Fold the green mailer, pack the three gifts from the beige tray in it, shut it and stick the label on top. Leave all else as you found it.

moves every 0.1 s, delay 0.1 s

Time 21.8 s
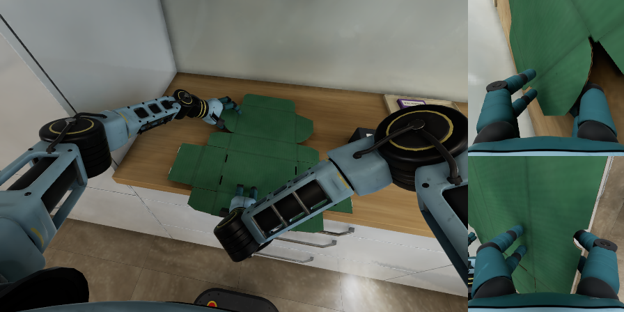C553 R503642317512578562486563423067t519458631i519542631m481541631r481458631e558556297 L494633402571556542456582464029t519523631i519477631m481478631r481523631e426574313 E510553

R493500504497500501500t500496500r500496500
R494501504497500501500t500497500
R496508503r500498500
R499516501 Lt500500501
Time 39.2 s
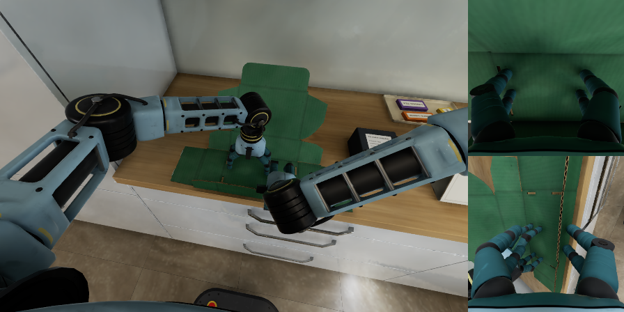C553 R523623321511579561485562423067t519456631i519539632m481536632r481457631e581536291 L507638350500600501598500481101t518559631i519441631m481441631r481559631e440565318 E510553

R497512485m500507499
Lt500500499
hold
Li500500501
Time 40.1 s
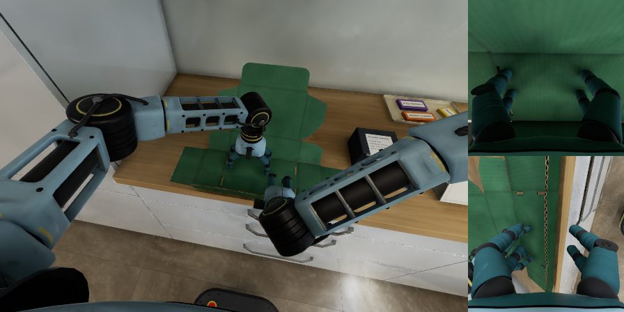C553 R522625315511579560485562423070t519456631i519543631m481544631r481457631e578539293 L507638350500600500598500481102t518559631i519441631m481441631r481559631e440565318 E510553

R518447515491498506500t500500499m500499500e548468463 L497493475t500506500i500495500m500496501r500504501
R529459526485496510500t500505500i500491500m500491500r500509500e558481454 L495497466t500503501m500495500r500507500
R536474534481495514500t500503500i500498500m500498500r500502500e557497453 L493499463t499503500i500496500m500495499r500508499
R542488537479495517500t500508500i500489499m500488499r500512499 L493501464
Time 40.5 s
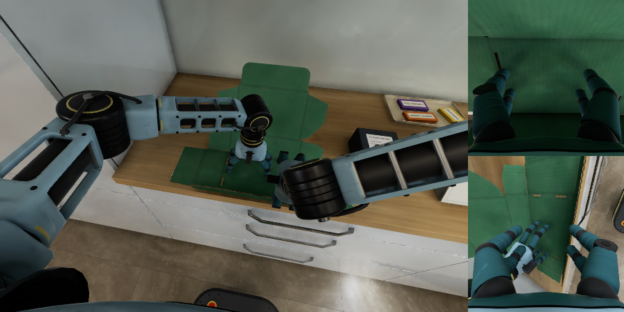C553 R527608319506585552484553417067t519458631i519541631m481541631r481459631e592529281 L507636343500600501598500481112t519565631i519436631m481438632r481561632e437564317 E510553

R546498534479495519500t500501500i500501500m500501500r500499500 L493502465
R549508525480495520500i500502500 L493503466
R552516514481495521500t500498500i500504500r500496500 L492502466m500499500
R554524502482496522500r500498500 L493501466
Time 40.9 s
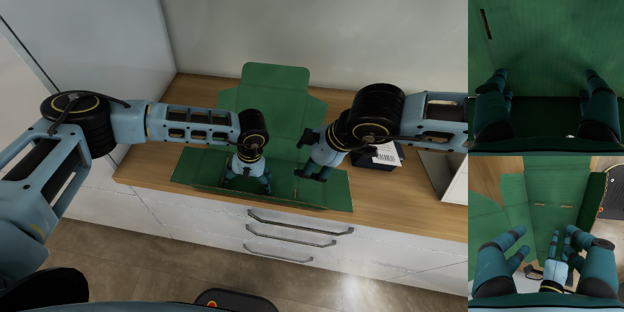C553 R542606331484595528481525405059t519462631i519537631m481536631r481463631e608534267 L504637331500600501598500481112t518566631i519434631m481435631r481566631e431564317 E510553

R552527494484496521500 L493500466
R536521493490498515500 L493500466
R518511496 L493500470t500498500i500502500m500502500r500499500
R504503498 L496499486t500493502i500510503m500510503r500491503
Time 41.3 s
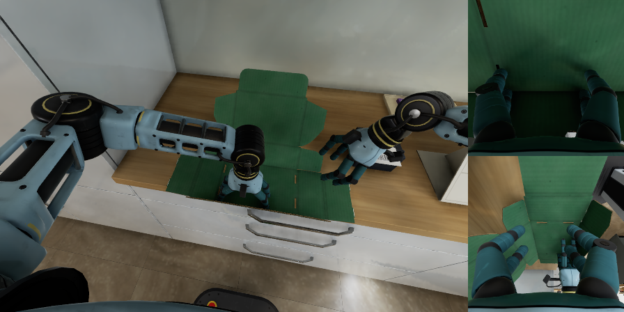C553 R559614330460591509482501402061t519461631i519539631m481539631r481461631e615545259 L502637320500600501598500482112t518566631i519434631m481434631r481566631e427564316 E510553

L499497503t500485504i500523505m500523505r500477505
L502496514t500474504i500540504m500541504r500459504
L503497517t500472502i500544499m500544499r500456499
L503498516t500508496i500488495m500488495r500512495
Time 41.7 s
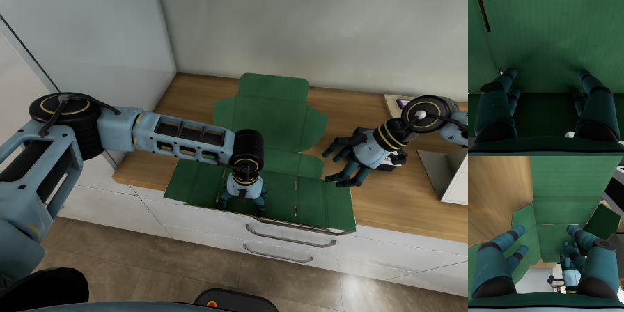C553 R560615330458590508482500402061t519461631i519539631m481539631r481461631e616546259 L502636318500600500598500482081t518551635i519453636m481454636r481547636e428564317 E510553

L503499515t500506497i500489497m500489497r500511497
L503500514t500505496i500483496m500483496r500517496
L503500514t500505498i500489497m500490497r500511497
L503500513t500506499i500490498m500489498r500510498
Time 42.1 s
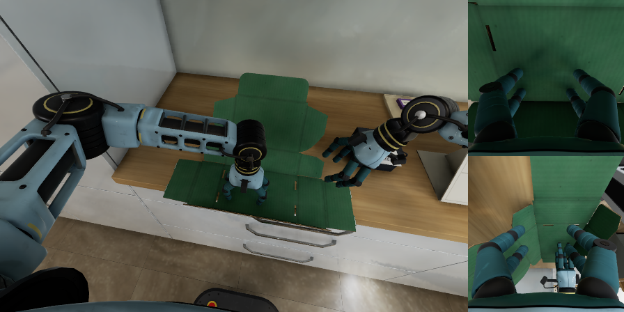C553 R560615330458590508482500402061t519461631i519539631m481539631r481461631e615546259 L503636324500600500598500482075t518548632i519456634m481457633r481543633e429564317 E510553

L503500513t500504500i500494499m500494499r500506499
L503500513i500498499
L503502513
L502508510
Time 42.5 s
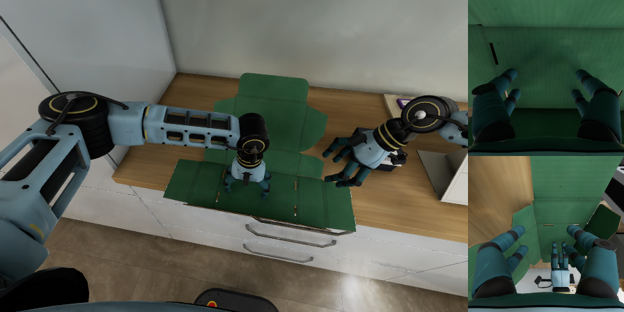C553 R560615330458591508482500402061t519461631i519539631m481539631r481461631e615546259 L504636329500600500598500482087t518552631i519449632m481449631r481551631e431564317 E510553

L500514506
L499512502
hold
hold
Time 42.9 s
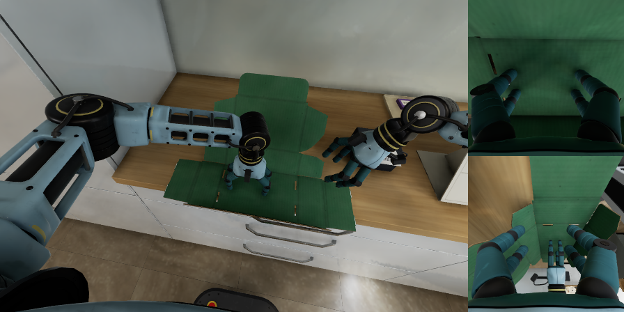C553 R560615330458591508482501402061t519461631i519539631m481539631r481461631e616546259 L506638332500600500598500481086t518551631i519449631m481449631r481551631e432565318 E510553

hold
Lt501500500
Lm500500501
R500507510501500500500t500503500i500496500m500496500r500504500
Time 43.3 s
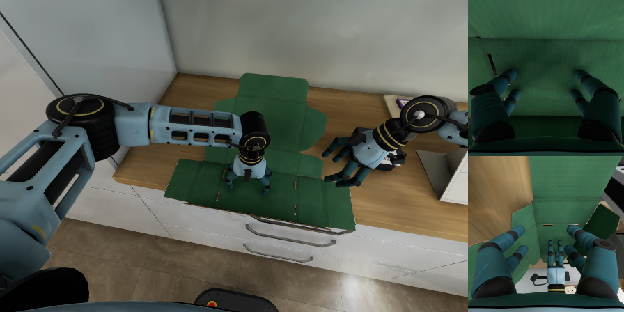C553 R560615331458591508482501402061t519461631i519539631m481539631r481461631e615546260 L506638332500600500598500481086t518551631i519449631m481449631r481551631e433565318 E510553

R502519527504500499500t500508499i500488499m500488499r500512499
R503530542506500498500t500505500i500492500m500492500r500508500 Lr500501500
R503536549508500498500t500515498i500478496m500478496r500522496
R502537540508501497500t500500501i500502501m500502501r500498501e482514527
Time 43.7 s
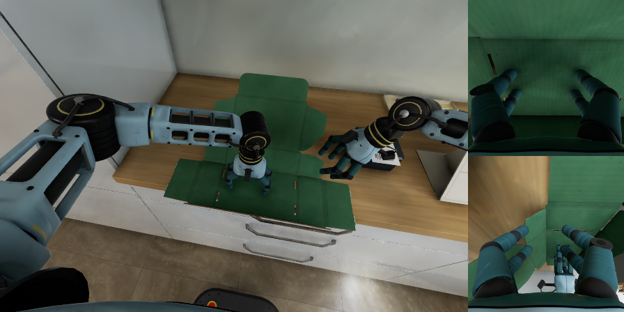C552 R561622340459590512482505402047t519467631i519531631m481530630r481470631e613548266 L506638333500600500598500481086t519551631i519448631m481449631r481551631e433565318 E510553

R500536520508501496500i500505501m500505501r500495501 Li500501501
R498529502503501494500t500496501i500508502m500508502r500492502 Lm500499500
R496518491496501493500i500503500r500497500
R495508483491501495500t500504499i500494499m500494499r500506499
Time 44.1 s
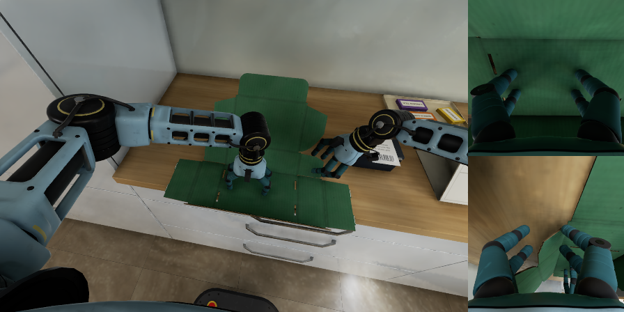C553 R561634347463591517482511402046t519468631i519531631m481531631r481469631e608553272 L506638332500600500598500481086t519551631i519448631m481449631r481551631e433565318 E510553

R494501473491501498500t500512497i500481495m500481495r500519495
R490497465493500501500t500504499i500493499m500493499r500507499
R484495462496500503500t500513497i500481494m500481494r500520494
R476493468498499505500t500497502i500507502m500507502r500493502
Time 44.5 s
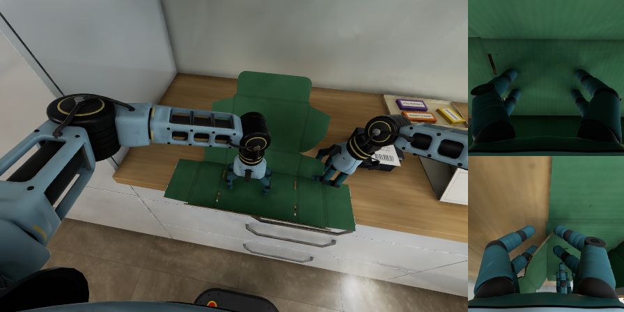C553 R559634337466593509481502402027t519476629i519520629m481520629r481479629e609551271 L506638332500600500598500481087t519551631i519448631m481449631r481551631e433565318 E510553

R467492478499499507500r500492502
R461494491499500506500r500488503
R458498503500500504500r500491502e486498519
R460504515 L498509500r500502500
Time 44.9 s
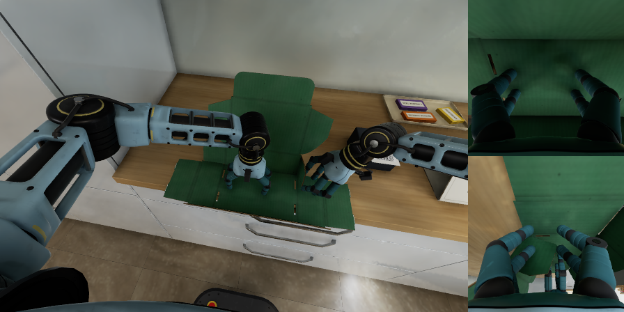C552 R548632330460591508481500402035t519474631i519525631m481525631r481472631e611551268 L505638333500600500598500482087t519551631i519448631m481448631r481551631e432565318 E510553

R467509525 Li500502500m500500501
R482507518r500499500
R501496498
R521487483r500501500
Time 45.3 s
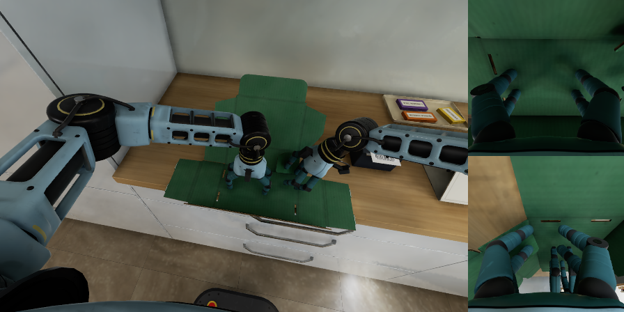C553 R539634336459591508482500402036t519474631i519526631m481526631r481470632e604551277 L506638332500600500598500482087t519552631i519449631m481449631r481551631e433565318 E510553

R536485479
R542485475r500502500
R540482466
R530478454r500502499
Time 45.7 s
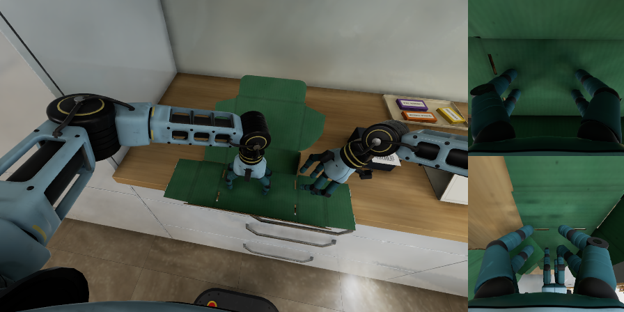C553 R550628328458591509481501402036t519474631i519526631m481526631r481472632e611549267 L506638332500600500598500481086t519551631i519449631m481449631r481551631e433565318 E510553

R515476445
R502479441 Lm500499500
R491485439r500501500
R486501447
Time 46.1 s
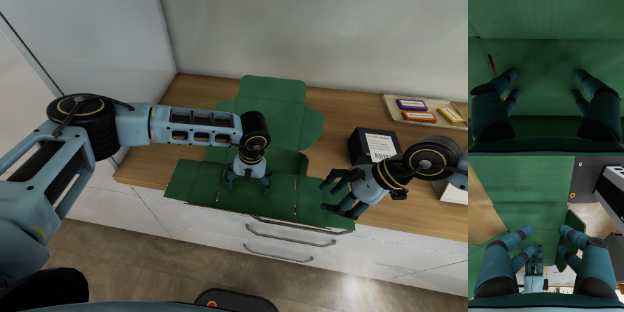C552 R555621310459591510481502402036t519474631i519526631m481526631r481473631e620548248 L506638333500600500598500481086t519551631i519449631m481449631r481551631e433565318 E510553

R486523462 Lr500502500
R490538482 Lr500502501
R497541502
R502532518
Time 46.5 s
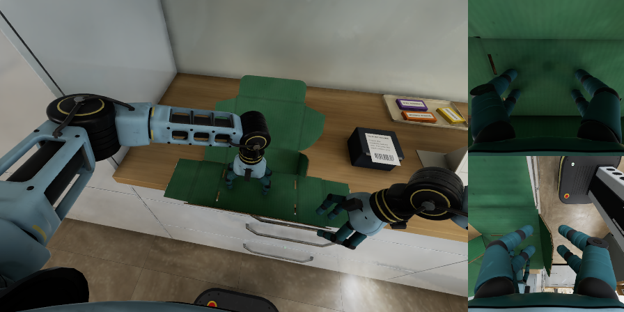C552 R552628298459591509481501402036t519474631i519526631m481526631r481474631e622552239 L506638333500600500598500481086t519551631i519449631m481449631r481551631e433565318 E510553

R506518531
R503506538
R496500541 Lt499500500r500502500
R485498537
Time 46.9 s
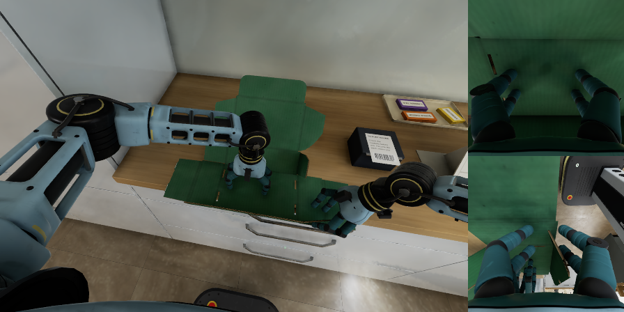C552 R553635308458591508482500402036t519474631i519526631m481528631r481474631e620553249 L506638333500600500598500482086t519551631i519449631m481449631r481551632e433565318 E510553

R473497531m500497500 Li500502501
R465498520499500500500e483497536
R460501509497500501500m500496500e482497534 Li500502501
R461503498492501502500 Lm500500501
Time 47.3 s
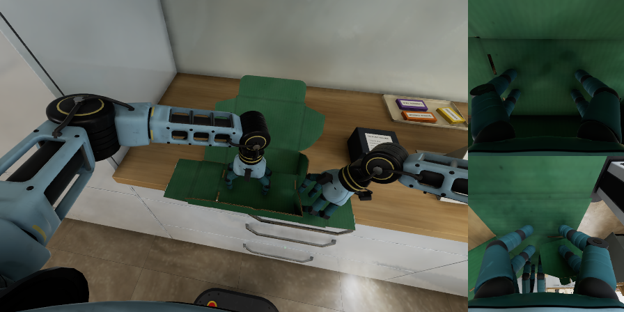C552 R544634318458591507482499402036t519474631i519526631m481527631r481474631e615552262 L506638333500600500598500482087t518551631i519448631m481448631r481551631e433565318 E510553

R465506488487501502500m500498500 Lr500503500
R479503489
R499498501502500500500
R521494509511500499500m500501500
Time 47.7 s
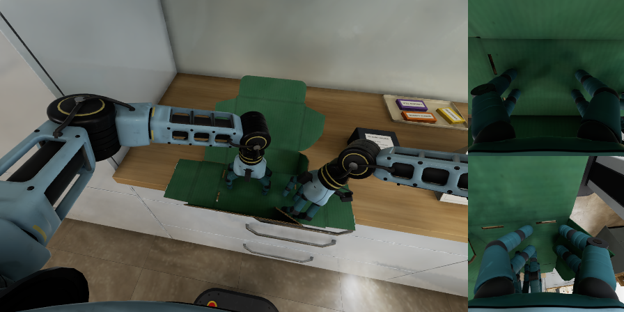C553 R534635315457590497481488402037t519473631i519526631m481524631r481474631e609552271 L506638332500600500598500482086t518552631i519449631m481449631r481551631e433565318 E510553

R543490511512500498500m500502500 Lt501499500
R545490507507500499500
R530494503m500502500 Lm500499500
hold
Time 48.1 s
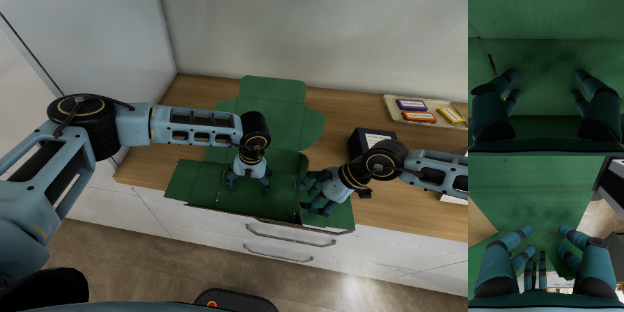C552 R547632318458590508481500402037t519473631i519526631m481525631r481474631e615552262 L506638333500600500598500481086t519551631i519449631m481449631r481551631e433565318 E510553

L498509500
hold
hold
R513489493508490502500
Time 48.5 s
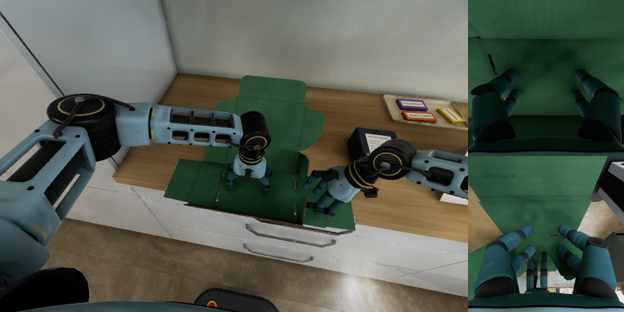C553 R548632318458590508481500402037t519473631i519526631m481526631r481474631e616552260 L506638333500600500598500481086t519551631i519449631m481449631r481551631e433565318 E510553

R526479485516480505500 Lt499500501
R536477479522473507500
R539483476525472507500 Lr500503499
R540491476526472507500 L498509500500500500500
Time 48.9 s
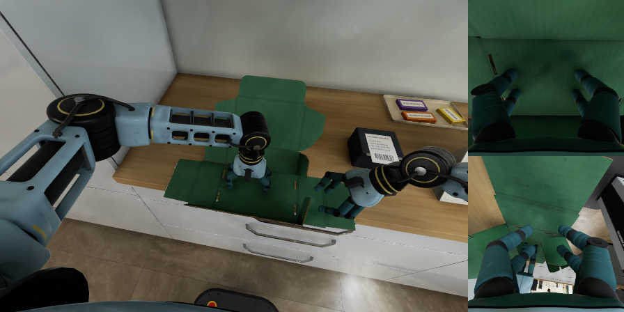C552 R557625313451586514503518402037t519473631i519526631m481526631r481474631e621552247 L506638333500600500598500482086t519551631i519449631m481449631r481552631e433565318 E510553

R540498477527473507500 L498509500i500503500m500502500r500499500
R539503478528474506500 Lt500495500i500509501m500509501r500490501
R538506479530475506500 Lt500490501i500516501m500517501r500483502
R532509480531477505500 Lt500488501i500518501m500519501r500482501
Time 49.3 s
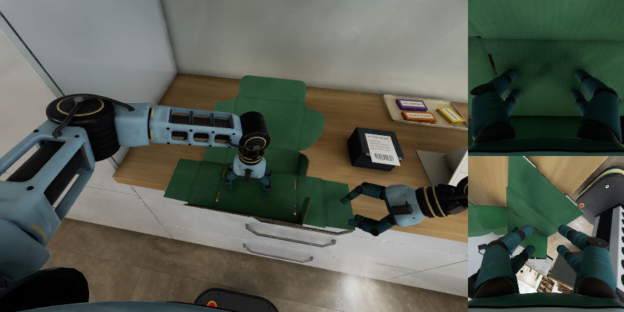C552 R571624305438575523530550419037t519473631i519526631m481526631r481474631e622555226 L506638333500600501598500482086t518551631i519449631m481449631r481551631e433565318 E510553

R526511482532478505500 Lt500491501i500513501m500514501r500486501
R517514485533480504500 Lt500497500i500506501m500507501r500493501
R510519488533483503500 Lt500500499i500501500m500501500r500498500
R502533492529487502500 Lt500502500i500499500m500499500r500500501
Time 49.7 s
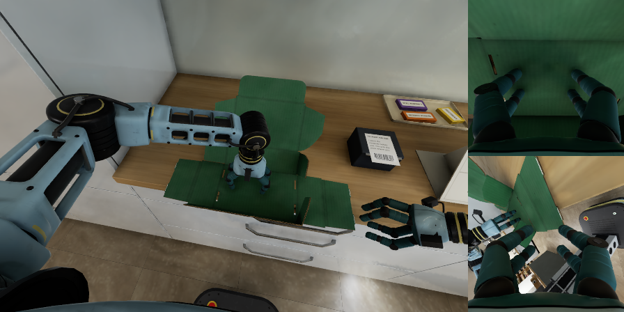C552 R579628299427560532543577453037t519473631i519526631m481526631r481474631e621555217 L506638333500600500598500482074t518546632i519456632m481456632r481545632e432565318 E510553

R495544496522491501500 Li500498500m500498500r500501500
R485536500513495500500 Lt500503500i500497500m500497500r500502500
R477519503 Li500496500r500503500
R472505504 Lt500503500m500496500r500504500
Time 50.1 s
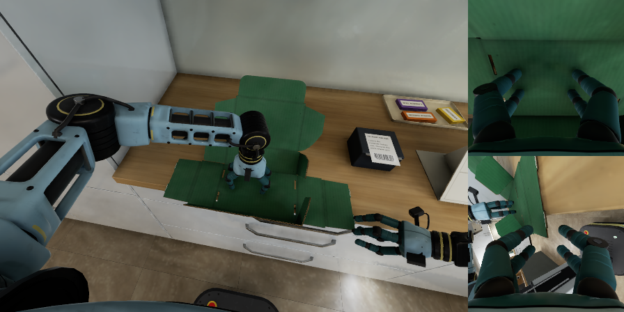C553 R577640298422550538545587478037t519473631i519526631m481526631r481474631e622557224 L505638333500600500598500482075t518547632i519455631m481455631r481545631e432565318 E510553

R471497505 Li500496500
R476480504 Li500495500
R482461504 Lm500495500
R484448503 Lt500502500r500505500
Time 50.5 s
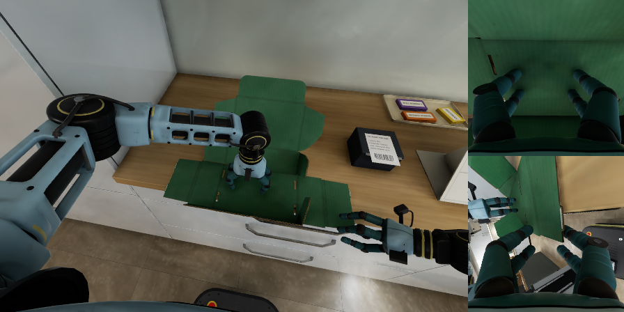C553 R568637299422550538545587478037t519473631i519526631m481526631r481474631e622557225 L506638333500600500598500482077t518549632i519455631m481455631r481545631e433565318 E510553

R481444503500499500500
R475446505
R468450506i500498500
R461456508
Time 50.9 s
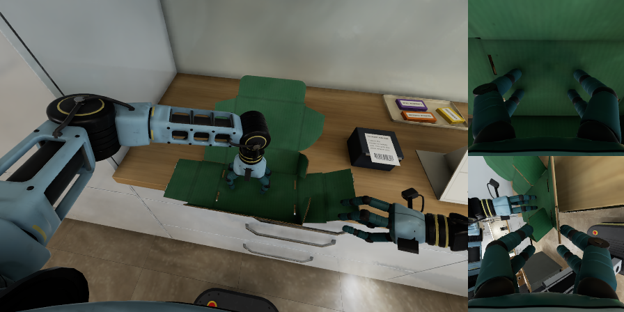C552 R561618301422551537546586479039t519473631i519528631m481526631r481474631e621555215 L506638333500600500598500482078t518549632i519455631m481455631r481545631e432565318 E510553

R455462509500500501500i500497500
R450470509i500496500
R446478510i500495499
R443487510
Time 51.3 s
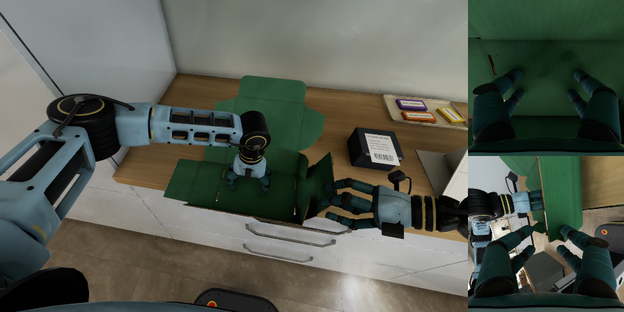C552 R546606304422551537546586478038t519473631i519528632m481526631r481474631e621554218 L506638333500600500598500482078t518549632i519455631m481455631r481545631e433565318 E510553

R441495511
R441504511
R448510509t500498500i500499500m500502500r500498500
R483506502i500500499
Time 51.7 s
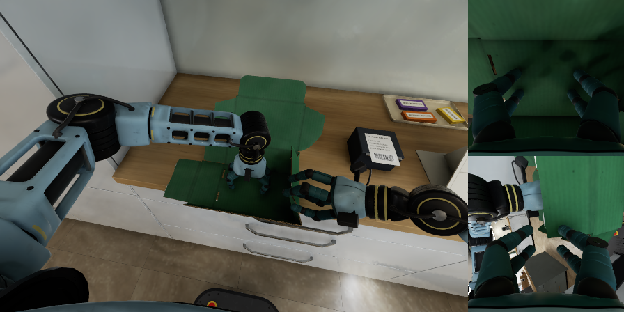C552 R526605307422550537546586479036t519473631i519525631m481526631r481474631e622556234 L506638333500600500598500482078t518549632i519455631m481455631r481545631e432565318 E510553

R522498495t500497500i500503500m500504500r500496500
R550493490i500505500
R559494489t500496500i500509501m500505500r500495500
R556503490i500509501
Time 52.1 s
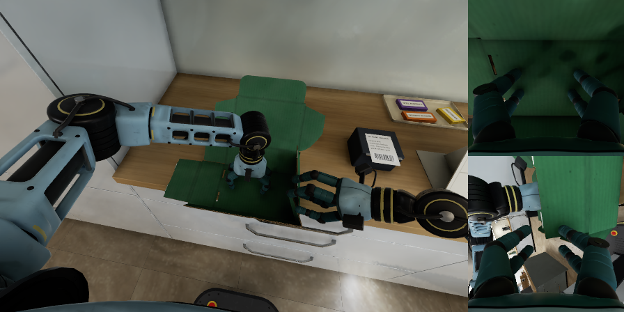C552 R534604306422550538545586478040t519471631i519527630m481529631r481471631e622556231 L506638333500600500598500482078t518550632i519455631m481455631r481545631e433565318 E510553

R551514492t500495500i500510501m500505500r500495500
R548521493t500496500m500504500r500496500
R546521493t500495500i500505500m500505500r500495500e495500479 L497508499
R538503494t500496500i500502500m500504500r500496500e494500479 L497499499
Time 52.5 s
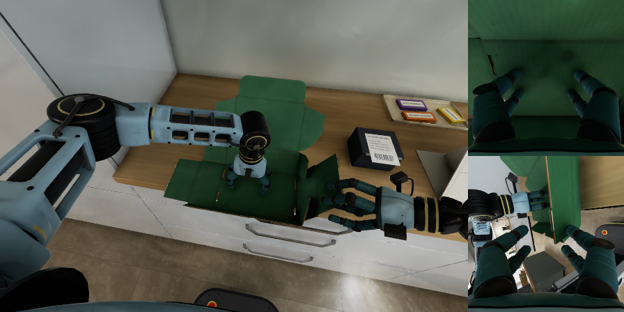C552 R552608303422550538545587479055t519465631i519537631m481534631r481466631e621554217 L506638333500600500598500482079t518550632i519455631m481454631r481545631e433565318 E510553

R528482496499500499500t500495500i500503500m500506500r500494500e495500480 L496486499500499500500i500495500
R515468501498499495500t500496500 L490466502499495499500
R505465505496497491500t500495500i500505500m500506500r500494500 L483448505499490497500t500501500i500499500m500500499r500501500
R493466514494494484500t500496500 L472446510497479495500t500495500i500510500m500510500r500490500
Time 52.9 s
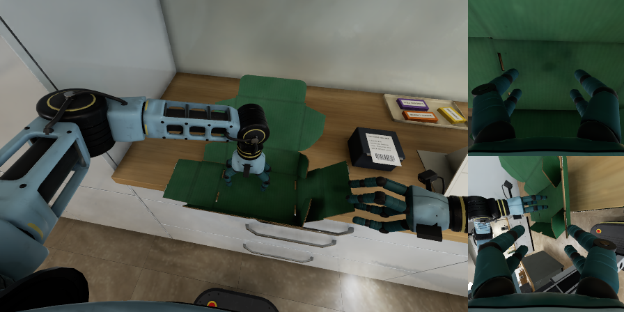C553 R561603301423553536548585478063t519460631i519540631m481540631r481460631e619553209 L504631333501600500599499485084t518551632i519451631m481451631r481549631e430563317 E510553

R482470523491492478500t500495500i500506500m500506500r500494500 L464453514495469493500t500497500i500502500m500502500r500498500
R472479531490492473500i500504500m500504500r500496500 L460464518493462492500t500497499
R463490535490492470500t500495500i500505500m500505500r500495500 L460472519492460491500t500493500i500511500m500512500r500489500
R454504536491492468500e487490605 L461479518492459491500t500498500i500501500m500501500r500500499
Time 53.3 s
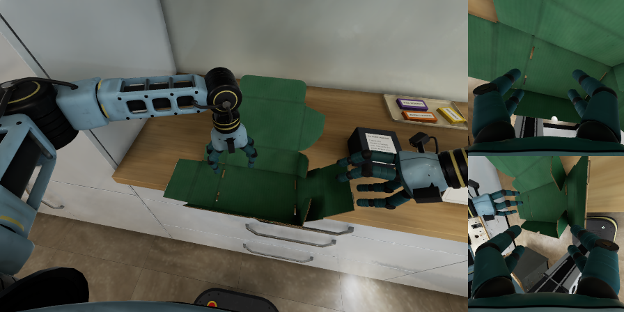C553 R555594309437574522570567475074t519455631i519545631m481545631r481455631e622552224 L493616338510599496597491521077t518547631i519454632m481454631r481546631e417557315 E510553

R447517535491492468500t500495500i500505500m500505500r500495500e471485611 L463485515491459492500t500493500i500512499m500512499r500488499
R443530532493493469500 L466491513489460492500t500499500i500497500m500497500r500503500e467499482
R443540530494493470500t500497500i500503500m500503500r500496500e441491599 L468498512488461492500t500497500i500500499m500499500r500501500e471499483
R447550526495494473500i500502500m500502500r500498500e434501584 L471503511487461492500i500497500r500503500e473502482
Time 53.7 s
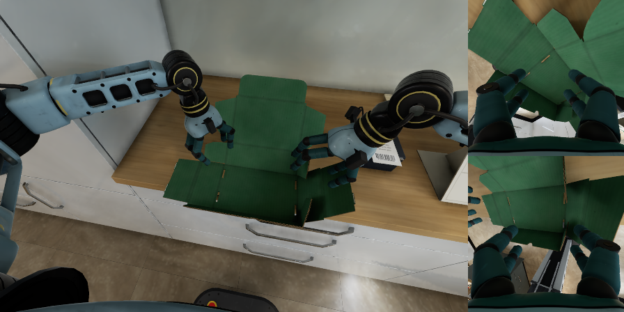C553 R539601321467594508592533478084t519450631i519550631m481550631r481450631e615548260 L481611343523597493574487566064t518542631i519461631m481461631r481539631e403556309 E510553

R454559522496495477500e431512568 L472508509486461492500t500501500i500500499m500501500r500499500
R463566517497497481500e437518551 L474509509486461491500t500494499i500511499m500512499r500488499
R473568513498499485500 L476510508486464492500t500498500i500502500m500502500r500498500
R484558507 L484507505490475495500t500489499i500515499m500514498r500486498
